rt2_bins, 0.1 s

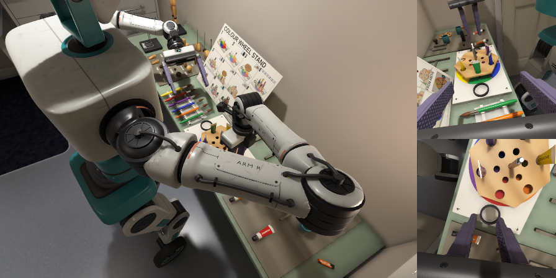R 324 -243 112, -2 0 -100, 100 0 -2, 37. L 384 97 165, -25 -85 -47, -96 29 0, 128. Base. Camera -13 -482 787, 38 44 -82, 77 -63 2

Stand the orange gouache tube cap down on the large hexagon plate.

0 126 119 124 113 132 94 181 128 128 128 128 128 128 0 128 128 128
